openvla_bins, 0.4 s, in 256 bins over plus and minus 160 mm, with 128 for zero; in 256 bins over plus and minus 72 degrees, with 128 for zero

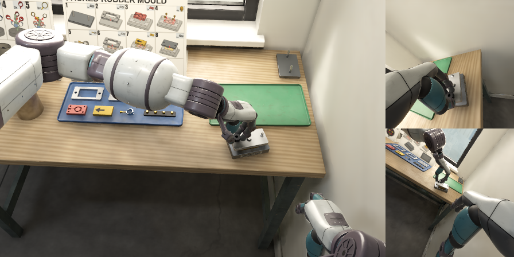R 246 240 749, -1 61 80, 10 -79 60, 119, tips 21 -14 152, 30 130 154, 6 130 155. L 131 24 1047, -2 59 80, -83 44 -34, 15, tips 21 -41 152, 34 -76 154, 9 -77 154. Base. Camera 916, 1 -61 -79

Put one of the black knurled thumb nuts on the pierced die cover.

128 128 128 128 128 128 255 128 128 128 128 128 128 128 128 128 128 126 128 127 162 174 1 128 128 128 128 128 128 128 128 128 128 128 128
